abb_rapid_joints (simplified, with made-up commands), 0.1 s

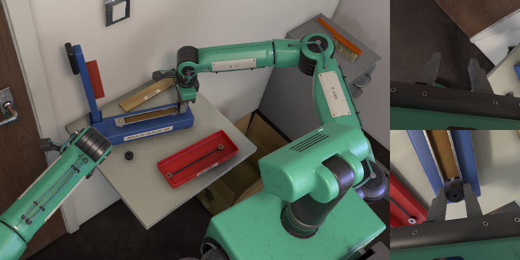R joints 100 26 -109 87 -80 76 -15, 641 -106 89, 0 0 -100, 96 -28 0, 27. L joints 102 64 -97 127 73 -98 -75, 511 345 177, 30 29 -91, 69 -72 -1, 46. Torso joints 565. Base. Camera -94 466 1216, 45 -40 -80, -53 -84 12
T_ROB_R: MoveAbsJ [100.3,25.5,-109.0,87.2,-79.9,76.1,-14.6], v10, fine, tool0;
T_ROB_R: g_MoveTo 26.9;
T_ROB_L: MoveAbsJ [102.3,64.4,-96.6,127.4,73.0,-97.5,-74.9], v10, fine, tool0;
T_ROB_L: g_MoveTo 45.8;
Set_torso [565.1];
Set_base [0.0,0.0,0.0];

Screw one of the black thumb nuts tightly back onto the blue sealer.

T_ROB_R: MoveAbsJ [100.8,25.5,-109.7,87.5,-79.9,75.5,6.7], v30, fine, tool0;
T_ROB_R: g_MoveTo 0.2;
